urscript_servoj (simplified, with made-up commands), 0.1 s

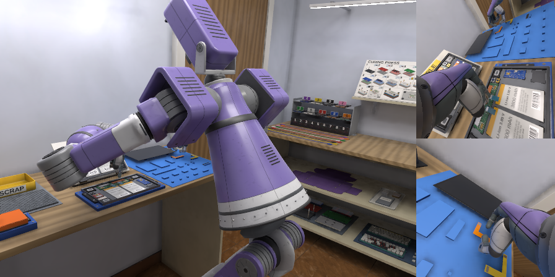R joints 66 56 -46 96 47 -58 35, 571 -297 838, 0 6 -100, 100 0 0, 9, tips 17 30 107, 18 64 108, 7 43 75, -10 40 66. L joints 67 53 -54 119 55 -61 12, 462 119 855, 0 0 -100, -71 71 0, 0, tips 21 -44 80, 18 -47 124, 7 -43 74, -10 -40 66. Torso joints 414. Base. Camera -536 728 1316, 64 -72 -25, -74 -67 5
right: servoj([1.1494, 0.9845, -0.7952, 1.6821, 0.8260, -1.0071, 0.6107])
right: rq_move(232)
right: set_thumb([0.017, 0.030, 0.107])
right: set_index([0.018, 0.064, 0.108])
right: set_middle([0.007, 0.043, 0.075])
right: set_ring([-0.010, 0.040, 0.066])
left: servoj([1.1779, 0.9200, -0.9500, 2.0856, 0.9538, -1.0614, 0.2131])
left: rq_move(255)
left: set_thumb([0.021, -0.044, 0.080])
left: set_index([0.018, -0.047, 0.124])
left: set_middle([0.007, -0.043, 0.074])
left: set_ring([-0.010, -0.040, 0.066])
set_torso([0.414])
set_base([0.000, 0.000, 0.0000])

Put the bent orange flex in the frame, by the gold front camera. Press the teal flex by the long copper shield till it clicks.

right: servoj([1.1564, 0.9876, -0.7914, 1.6412, 0.8423, -0.9934, 0.5764])
right: set_index([0.017, 0.064, 0.108])
left: set_thumb([0.022, -0.044, 0.080])
left: set_index([0.018, -0.048, 0.125])
left: set_ring([-0.009, -0.041, 0.066])
set_base([0.000, 0.000, 0.0001])
